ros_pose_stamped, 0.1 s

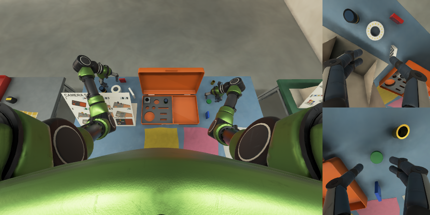R 504 -396 63, 0 0 -100, -24 -97 0, 59, tips 0 -39 146, 12 38 147, -12 37 147. L 571 354 191, 0 -1 -100, 48 -88 1, 61, tips 0 40 146, 12 -39 146, -12 -39 146. Base. Head 0 69. Camera 90 0 939, 36 0 -93, 0 -100 0
right_pose: {position: {x: 0.5045, y: -0.3957, z: 0.0626}, orientation: {x: -0.993, y: 0.120, z: 0.001, w: 0.001}}
right_gripper: {position: 0.0593}
right_thumb: {thumb_x: 0.0000, thumb_y: -0.0390, thumb_z: 0.1456}
right_index: {index_x: 0.0115, index_y: 0.0375, index_z: 0.1466}
right_middle: {middle_x: -0.0115, middle_y: 0.0374, middle_z: 0.1467}
left_pose: {position: {x: 0.5709, y: 0.3542, z: 0.1913}, orientation: {x: 0.969, y: 0.249, z: -0.002, w: 0.005}}
left_gripper: {position: 0.0613}
left_thumb: {thumb_x: 0.0000, thumb_y: 0.0398, thumb_z: 0.1456}
left_index: {index_x: 0.0115, index_y: -0.0387, index_z: 0.1465}
left_middle: {middle_x: -0.0115, middle_y: -0.0385, middle_z: 0.1463}
base: {forward: 0.0000, left: 0.0000, turn_left: 0.000}
head: {pan: 0.000, tilt: 1.199}

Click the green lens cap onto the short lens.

right_pose: {position: {x: 0.5046, y: -0.3958, z: 0.0625}, orientation: {x: -0.993, y: 0.120, z: 0.001, w: 0.001}}
right_gripper: {position: 0.0596}
right_thumb: {thumb_x: 0.0000, thumb_y: -0.0390, thumb_z: 0.1454}
right_index: {index_x: 0.0115, index_y: 0.0373, index_z: 0.1466}
right_middle: {middle_x: -0.0115, middle_y: 0.0372, middle_z: 0.1468}
left_pose: {position: {x: 0.5852, y: 0.4093, z: 0.1625}, orientation: {x: 0.957, y: 0.291, z: 0.003, w: 0.002}}
left_gripper: {position: 0.0629}
left_thumb: {thumb_x: 0.0000, thumb_y: 0.0408, thumb_z: 0.1456}
left_index: {index_x: 0.0115, index_y: -0.0391, index_z: 0.1465}
left_middle: {middle_x: -0.0115, middle_y: -0.0389, middle_z: 0.1463}
base: {forward: 0.0000, left: 0.0001, turn_left: 0.000}
head: {pan: 0.000, tilt: 1.197}
